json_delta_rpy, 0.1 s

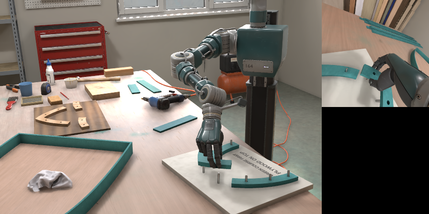R 747 39 95, 4 17 -98, 100 7 5, 30, tips 15 24 124, 24 69 125, 7 69 125, -10 43 56, -22 41 51. Base. Camera 1854 390 684, -85 -42 -32, -43 90 -4

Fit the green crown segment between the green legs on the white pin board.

{"arm": {"position": {"x": -0.1, "y": -0.1, "z": -1.4}, "rotation": {"roll": -0.6, "pitch": 0.0, "yaw": 0.5}, "grip": 0.16}}
